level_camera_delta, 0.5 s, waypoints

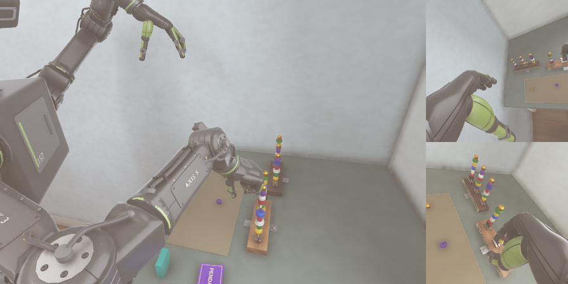R 58 422 512, -7 98 16, 92 1 40, 12, tips 15 28 125, 15 66 126, 6 44 74, -9 41 66, -21 39 59. L -153 105 758, 0 100 0, -97 0 -24, 96, tips 15 12 123, 21 -106 124, 4 -106 125, -13 -107 122, -28 -104 102. Base. Camera 544, -2 47 88, 100 4 0

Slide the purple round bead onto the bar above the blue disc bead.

R444571590500500500499t500500500i500500500m500500500r500500500l500500500 L500500501500500500500 B500500500
